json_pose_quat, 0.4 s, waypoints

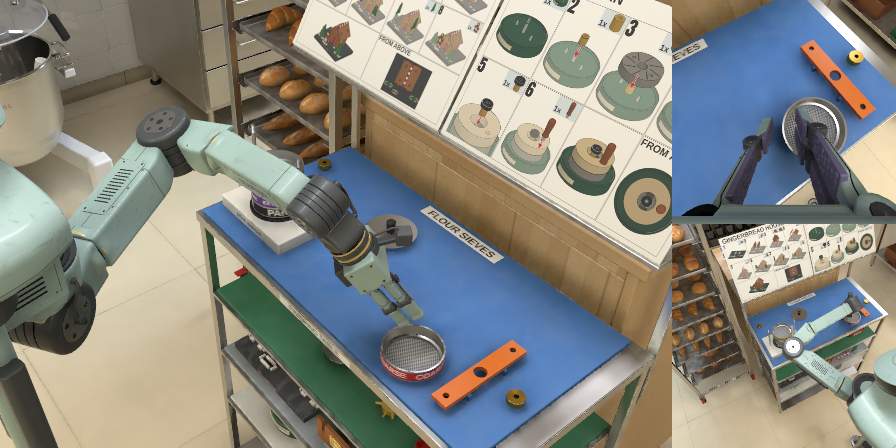R 634 -353 88, 39 -39 -83, -72 -70 -1, 28. Camera -110 -838 962, 59 50 -63, 65 -76 0
{"arm": {"position": [0.634, -0.353, 0.088], "rotation": [0.108, 0.881, -0.374, 0.268], "gripper": 0.028}}

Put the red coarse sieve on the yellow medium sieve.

{"arm": {"position": [0.641, -0.360, 0.048], "rotation": [0.110, 0.881, -0.374, 0.269]}}
